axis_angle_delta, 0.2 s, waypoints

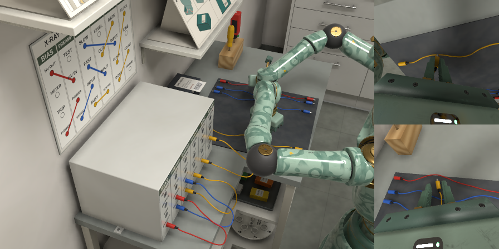R 654 -179 899, 41 -65 -65, -85 -53 0, 26. L 488 106 899, -4 -16 -99, 97 -23 0, 11. Base. Camera 118 1194 1891, 42 -64 -65, -84 -55 0

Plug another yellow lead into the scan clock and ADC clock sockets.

right position: 0.7 -1.2 -1.8
left position: 0.0 0.0 0.0; gripper: 0.0
base: 0.0 0.0 0.0
